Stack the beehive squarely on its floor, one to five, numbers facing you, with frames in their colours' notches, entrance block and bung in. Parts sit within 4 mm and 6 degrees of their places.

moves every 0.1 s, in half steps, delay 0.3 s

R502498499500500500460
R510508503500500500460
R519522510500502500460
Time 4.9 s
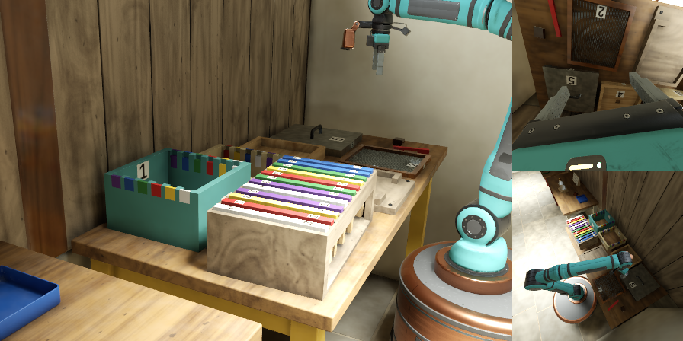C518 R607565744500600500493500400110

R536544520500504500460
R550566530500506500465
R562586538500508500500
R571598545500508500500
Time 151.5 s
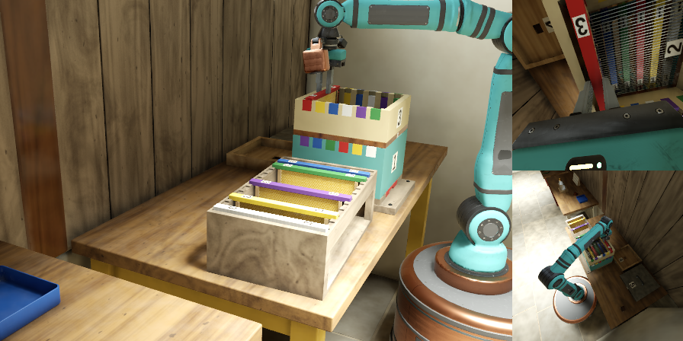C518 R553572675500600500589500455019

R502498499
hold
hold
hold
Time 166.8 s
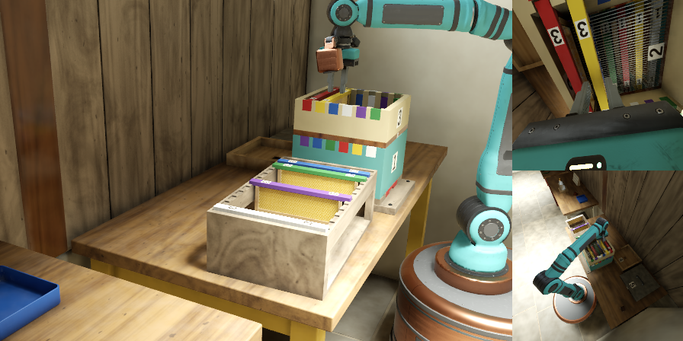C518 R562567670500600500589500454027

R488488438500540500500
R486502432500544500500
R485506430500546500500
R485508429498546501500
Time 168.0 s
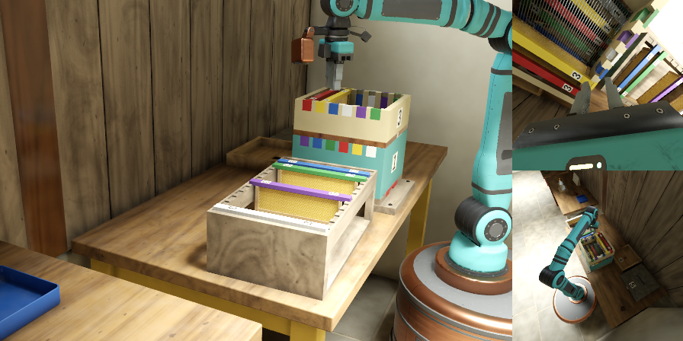C518 R555563639500600500537500407027

R485558430498544501500
R485574430500546500500
R485584430500546500500
R485590430500546500500
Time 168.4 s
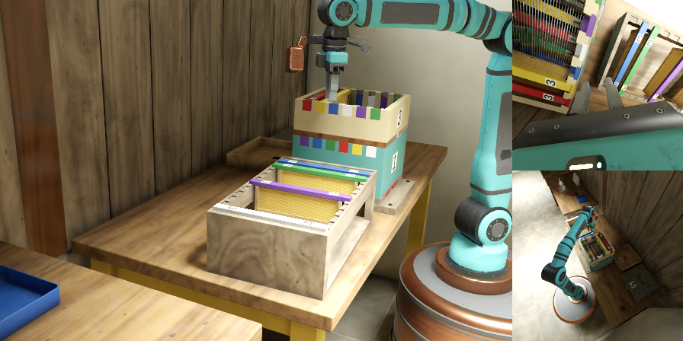C518 R552571625500600500507500400027

R486594432498544501500
R488592436498540501500
R489586446498536501500
R492568458500526500500
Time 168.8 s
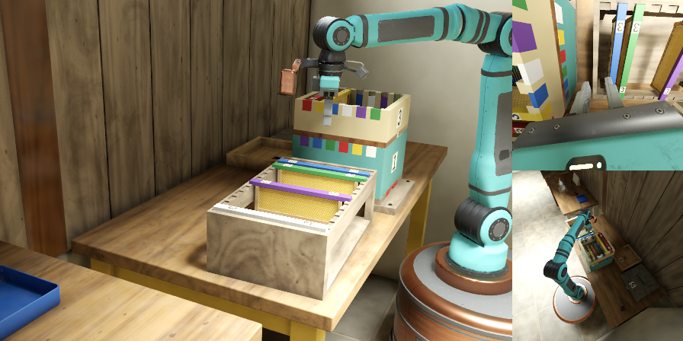C518 R550585614500600501483501401027

R496548474500518500500
R499524486
R500508496498504501500
hold
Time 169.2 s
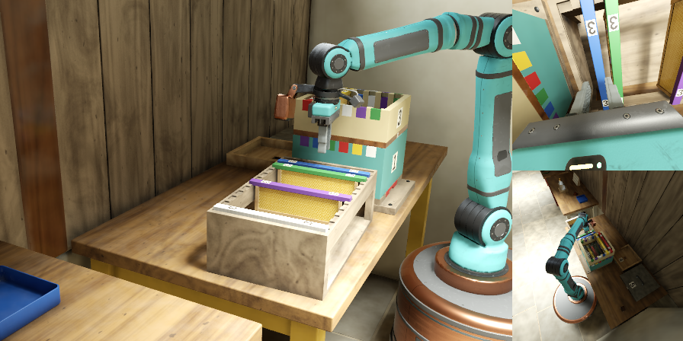C518 R548600604500600500462501407027

hold
hold
R503498501
hold
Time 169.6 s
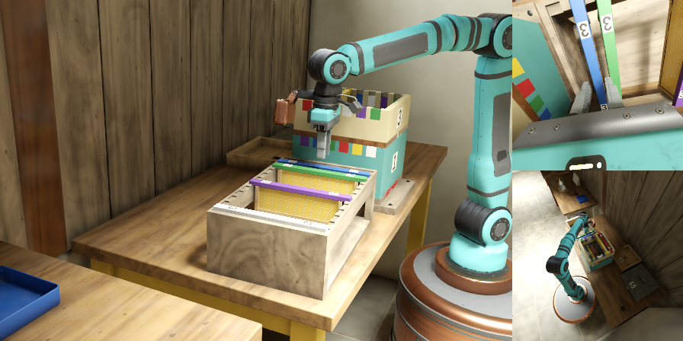C518 R547602603500600500461500408027

R503504501
R501514504500502500500
R501526504
R501538504
R501540502
R503534501
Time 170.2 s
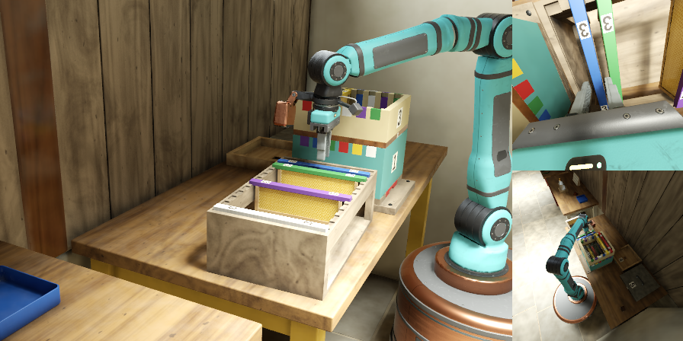C518 R547603603500600500460500408027

R503522501
R503508501501500502500
hold
hold
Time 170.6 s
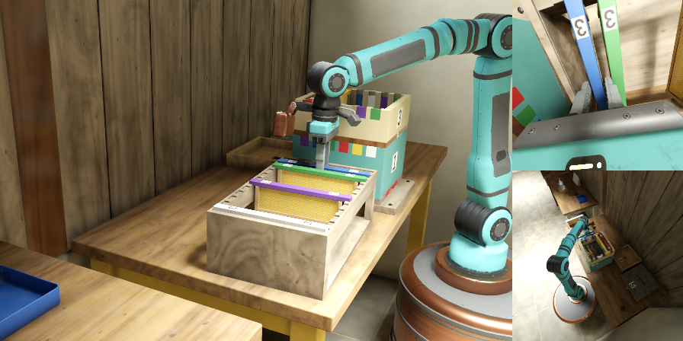C518 R547610603501600500460500408027

hold
hold
hold
R501498504
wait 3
R503496501500500500473
hold
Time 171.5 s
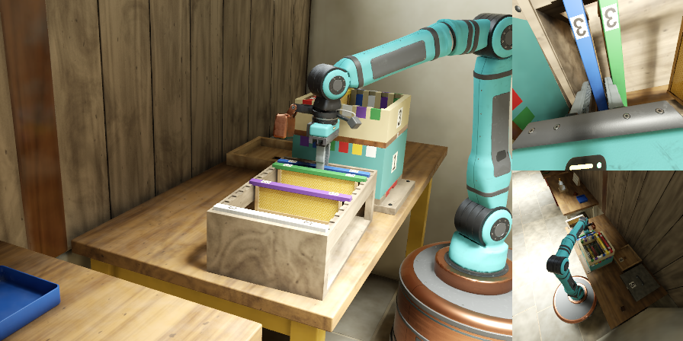C518 R547611604500600500460500408027

hold
hold
hold
hold
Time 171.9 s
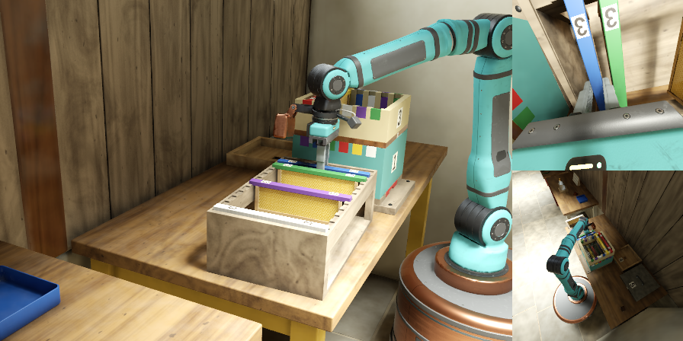C518 R547611604500600500460500408019

R501478502
R501456502
R501422502
R503396501
R504376505500498500500
R506366510500494500500
R508364520500488500500
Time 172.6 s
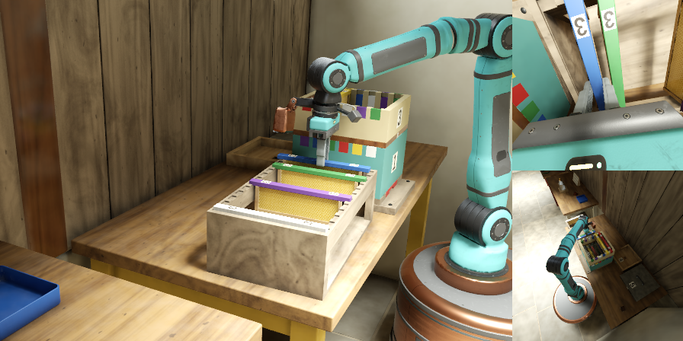C518 R547605604500600500460500408019

R514364531500480500500
R519368542500472500500
R522372551500466500500
R524378560500460500500
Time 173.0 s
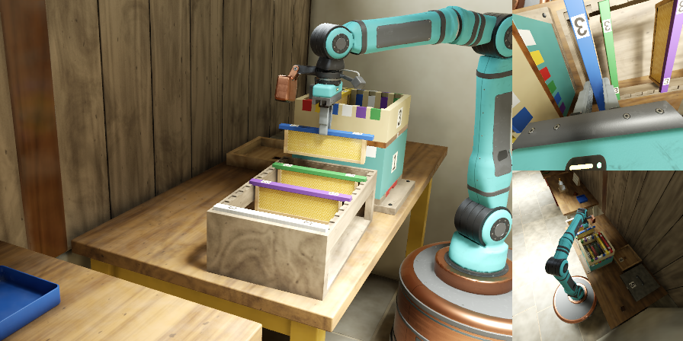C518 R548583605500600500463500407019

R525384563500458500500
R528400566500456500500
R529420568500454500500
R530450570500452500500
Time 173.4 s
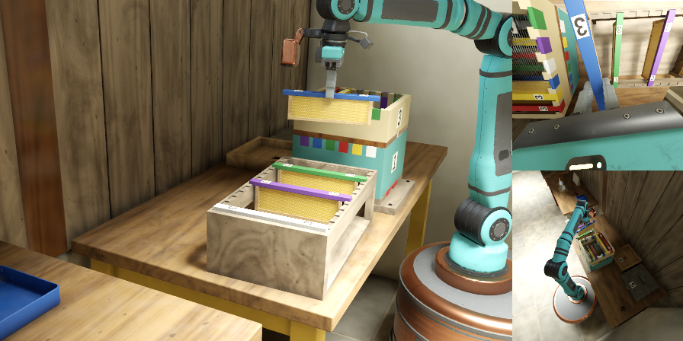C518 R551558614500600500485500401019

R528474571500452500500
R530492570500454500500
R530500570502454499500
R529502568502454499500
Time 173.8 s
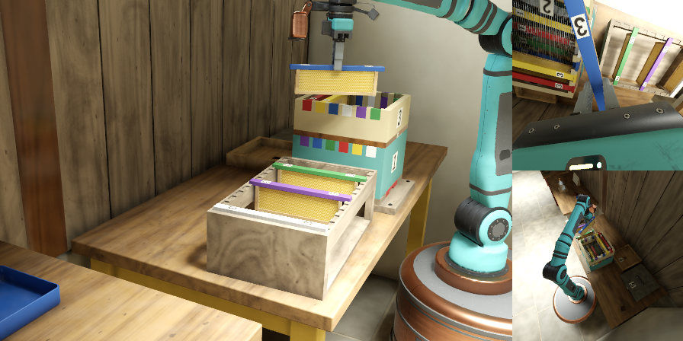C518 R555546625500600500509500400019

R529504568500454500500
R529504568500454500500
R530504570500454500500
R529502568500452500500
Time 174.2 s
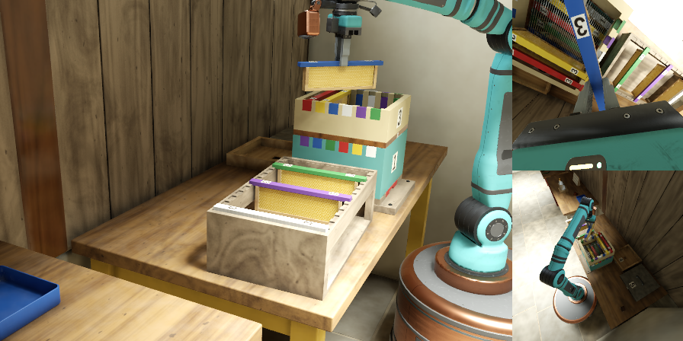C518 R560546638500600500540500409019

R527504569500452500500
R527504569500452500500
R529504568502454499500
R528510564502456499500
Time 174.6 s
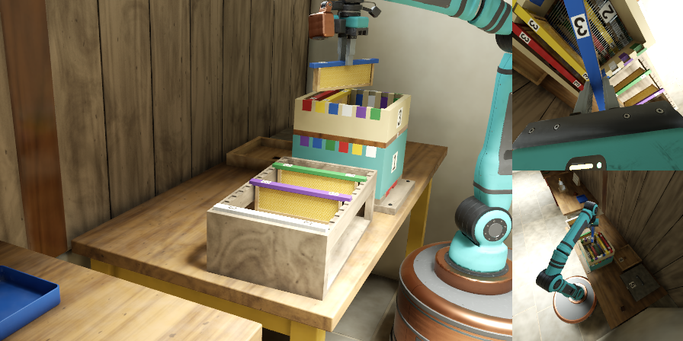C518 R565547650500600500565500424019

R525518557502462499500
R520518544500470500500
R514516531500478500500
R509508518
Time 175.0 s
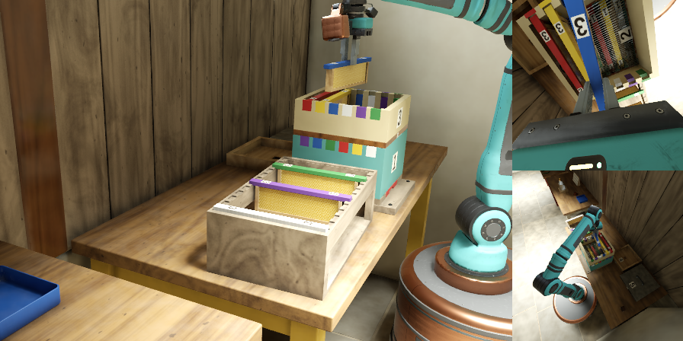C518 R569549662500600500583500445019

hold
R503498501
hold
hold
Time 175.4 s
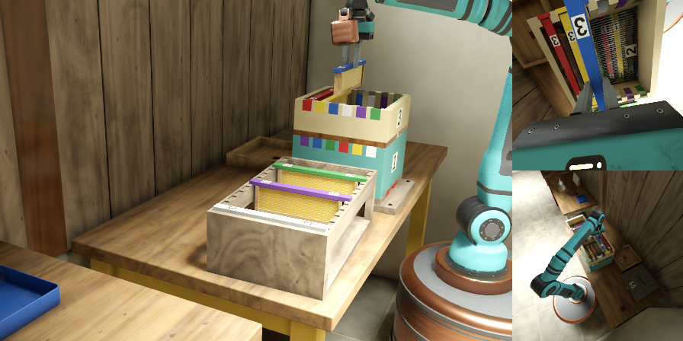C518 R571552667501600500590499455019

hold
hold
hold
R504498499
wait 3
R502510499
R503526497
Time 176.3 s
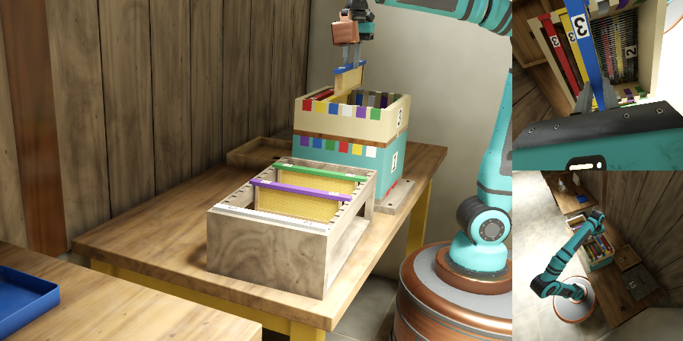C518 R571552667501600500590500455019

R503548497
R503564497
R502574499
R502572499
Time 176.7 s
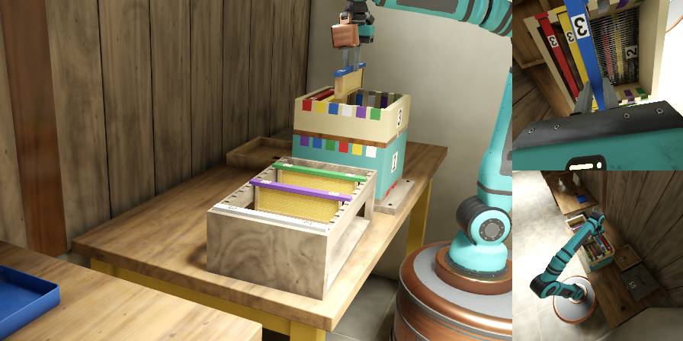C518 R571555667501600500589499455019

R502558499
R503540501
R503520501
hold
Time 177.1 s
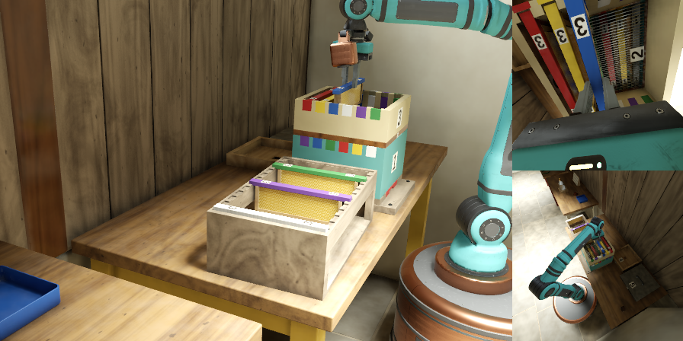C518 R571569666501600500589499455019

hold
hold
hold
R502498499
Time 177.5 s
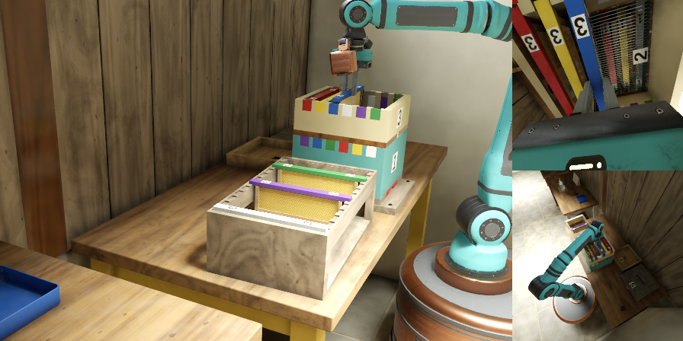C518 R571572666501600500590500455019

R500500500
R500504500
R500508500
R502512499
R504512500
R504512500
R503512501
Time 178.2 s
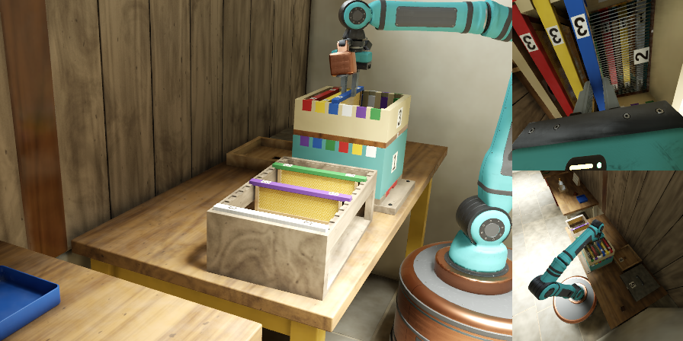C518 R571573666501600500590500455019

R502512499
hold
hold
hold
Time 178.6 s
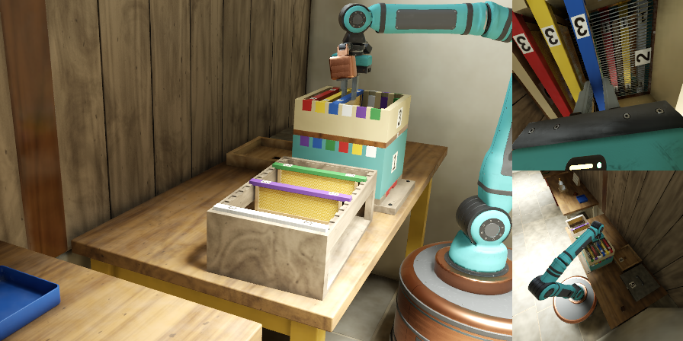C518 R571576666501600500590499455019

R502500499500500500510
R502500499500500500508
hold
hold
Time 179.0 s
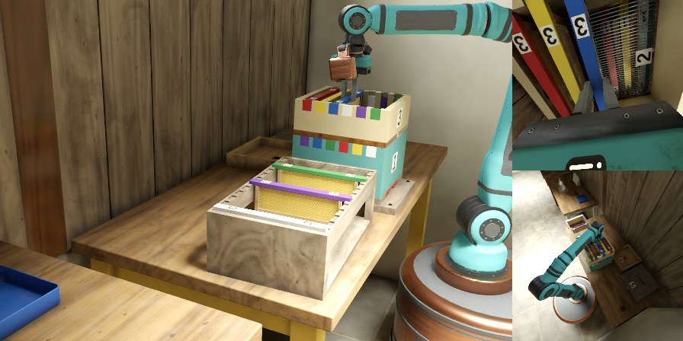C518 R571576666501600500590499455029

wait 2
R503478501
R502456499
R500426496501502502500
R496408484500504500500
R485408461500512500500
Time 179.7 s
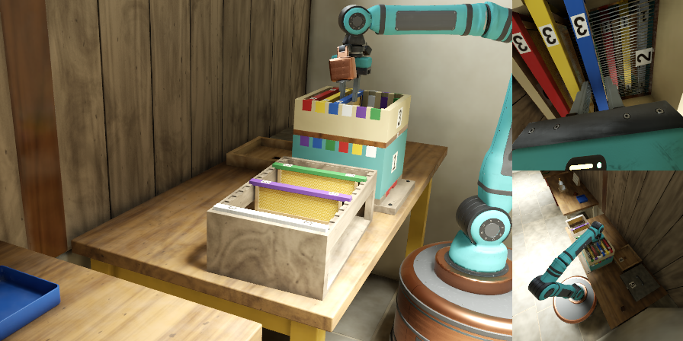C518 R571576666501600500590499455027

R472424436500520500500
R461454408500528500500
R456480388500534500500
R451500375500536500500
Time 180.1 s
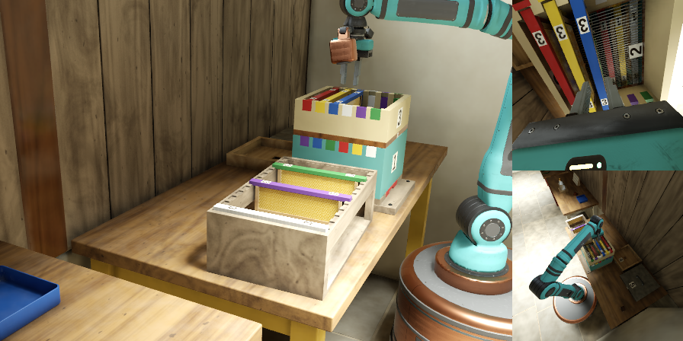C518 R570562664500600500588500453027

R450510374500536500500
R450518374498536501500
R449524376498536501500
R449530376498538501500
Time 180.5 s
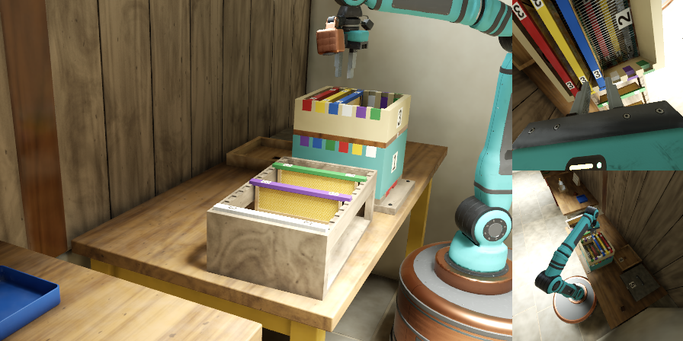C518 R562557643500600501576500435027

R450536378498536501500
R452540379498536501500
R453542381498536501500
R453542381498536501500
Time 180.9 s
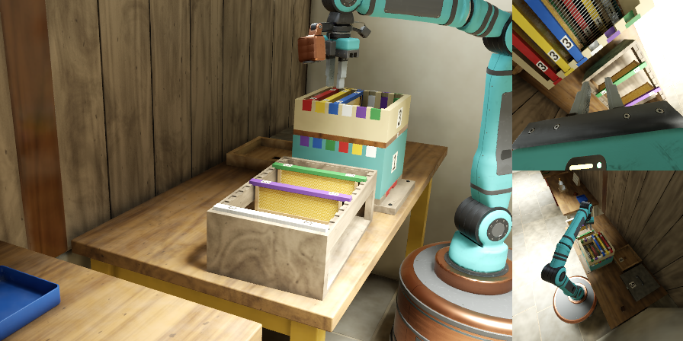C518 R553561621501600501560500420027

R451542382498534501500
R451542382498534501500
R451542382500534500500
R451542382500536500500
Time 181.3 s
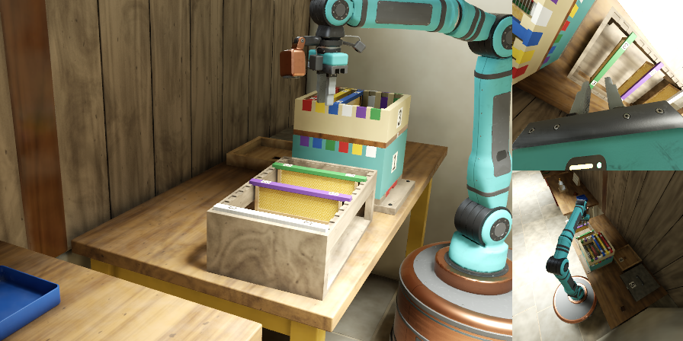C518 R544569600501600500541500409027

R451542382500536500500
R452542384499536503500
R452542384499534503500
R454542383498534501500
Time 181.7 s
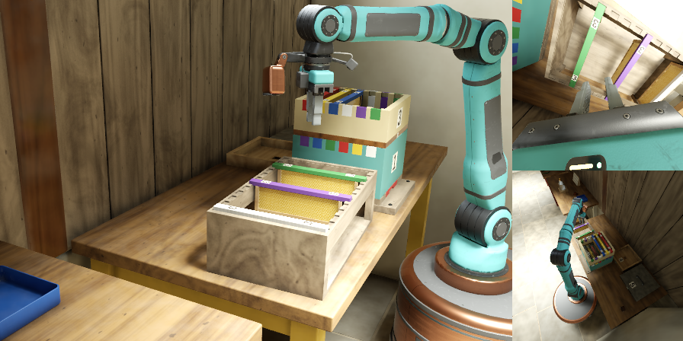C518 R537575581501600501524500403027

R451542382498534501500
R451542382498536501500
R451542382500536500500
R452542384500536500500
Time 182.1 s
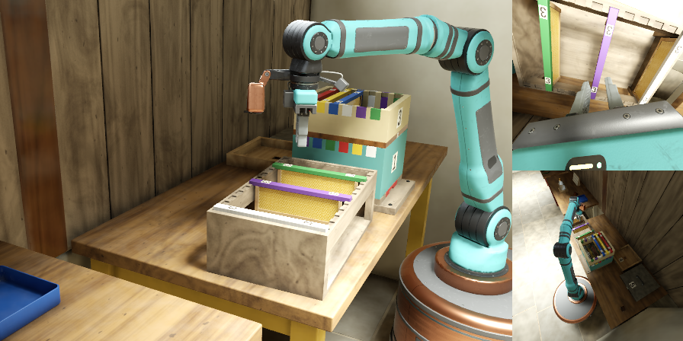C518 R527584558500600500500500400027

R453542385500534500500
R457544392498532501500
R463544405498528501500
R471538427498522501500
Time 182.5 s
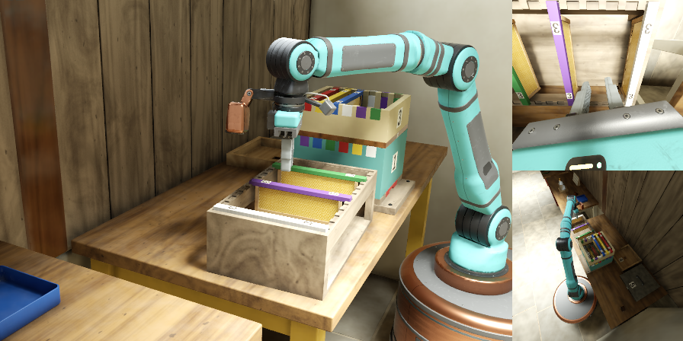C518 R518592537500600501478501402027

R481526452498514501500
R490512476
hold
R501498497500500500500
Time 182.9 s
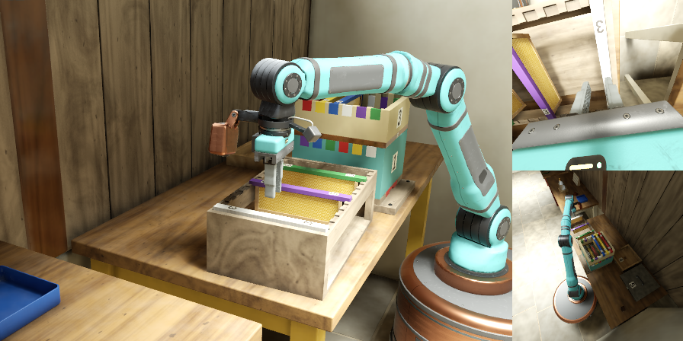C518 R512599522500600500464500407027

R503498501
hold
hold
hold
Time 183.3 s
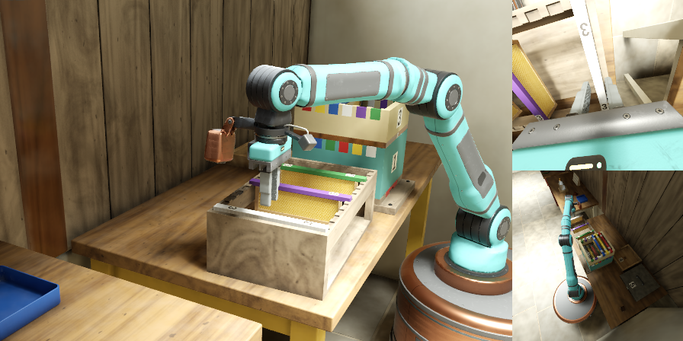C518 R511601518500600500461500408027

R501496504
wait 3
R503506503
R503518503
R503530503
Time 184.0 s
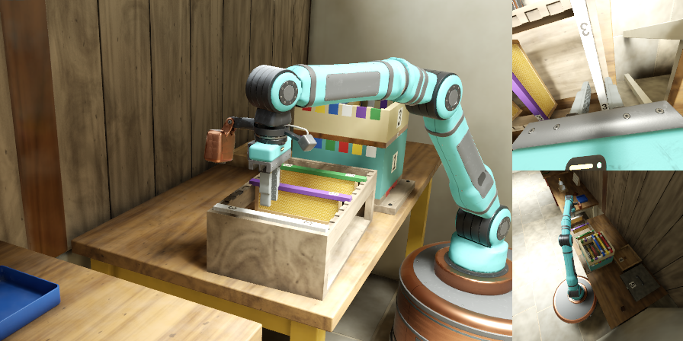C518 R511601519500600500461500408027

R501536504
R501534504
R501524504
R503512501
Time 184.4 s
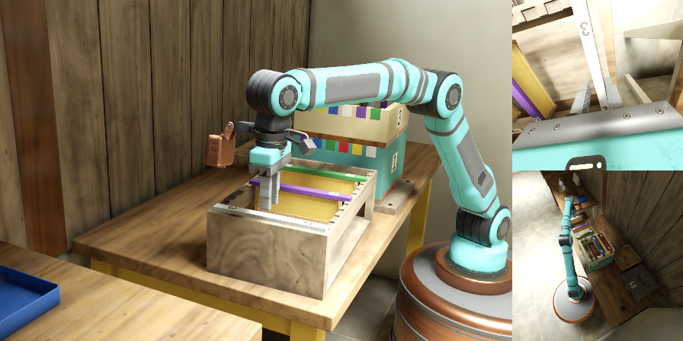C518 R511605519500600500461500408027

hold
R503498501
hold
hold
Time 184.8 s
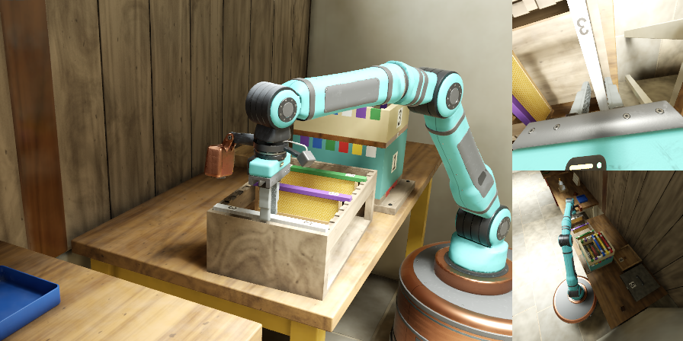C518 R511610519500600500461500408027

R503496501500502500473
hold
hold
hold
hold
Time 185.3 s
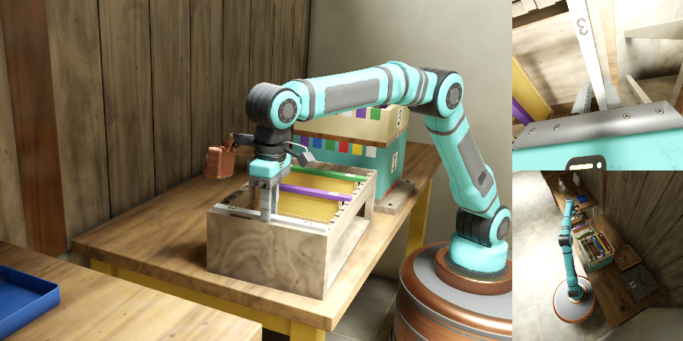C518 R511610519500600500460500408019

hold
R501478502
R501456502
R501422504
R503398503
R504376505500498500500
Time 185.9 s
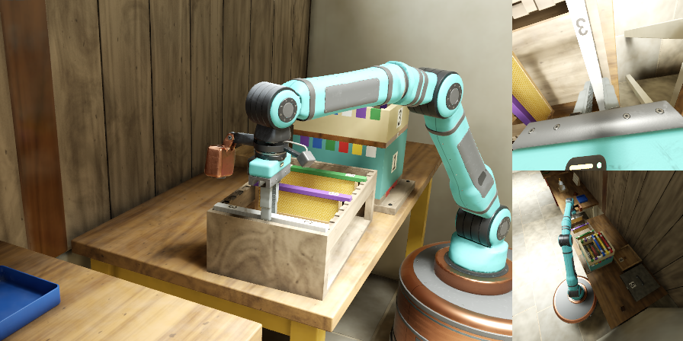C518 R511609519500600500460500408019

R506368509
R515370526500492500500
R527380552500486500500
R542402580500476500500
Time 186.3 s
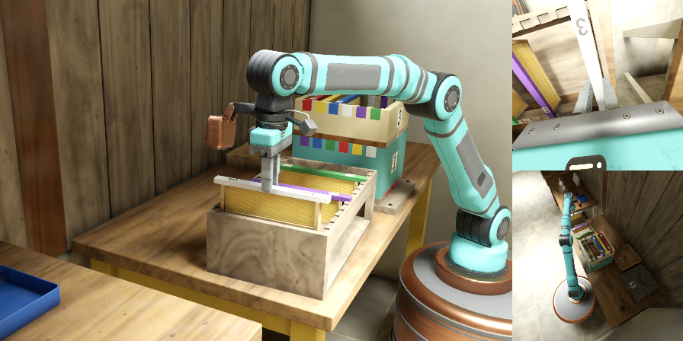C518 R511591519500600500461500408019

R552424600500470500500
R557446613500466500500
R561456616500466500500
R562460619500464500500
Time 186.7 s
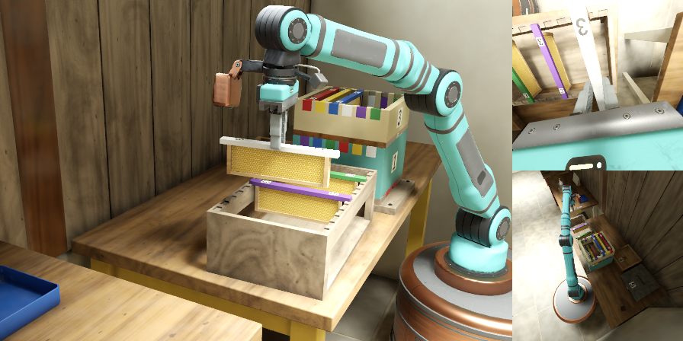C518 R515572528500600500470500405019

R560460620500464500500
R562458619500464500500
R560458618501466502500
R562458618501464502500
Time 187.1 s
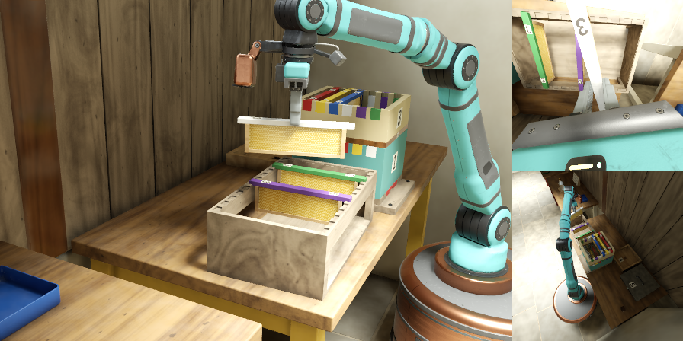C518 R527564551500600500494500400019

R560460620500464500500
R562460619500464500500
R560460620500466500500
R562458618500464500500
